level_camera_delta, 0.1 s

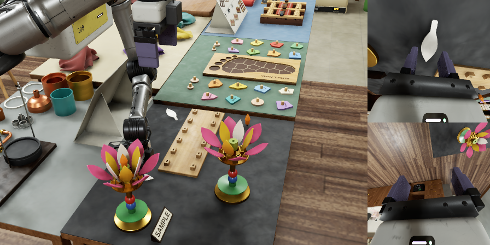R -65 325 753, 0 100 0, 31 0 95, 94. L -193 936 1122, 2 100 0, 29 0 96, 47. Base. Camera 975, -3 55 83, 100 5 0

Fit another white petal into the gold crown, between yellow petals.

R500500500 L498498500511500537500 B500500500
